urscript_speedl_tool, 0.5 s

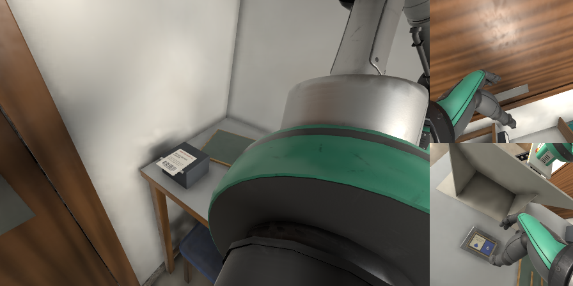R 478 290 313, 34 92 21, -59 38 -71, 76, tips 15 1 124, 23 92 126, 6 93 126, -10 41 66, -22 39 60. L -376 247 -126, 28 -36 89, 94 -8 -32, 96, tips 15 12 123, 21 -106 124, 4 -106 125, -13 -107 122, -28 -104 102. Base. Head -60 33. Camera 1351, 4 58 81, 100 -8 0

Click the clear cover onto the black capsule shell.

halt
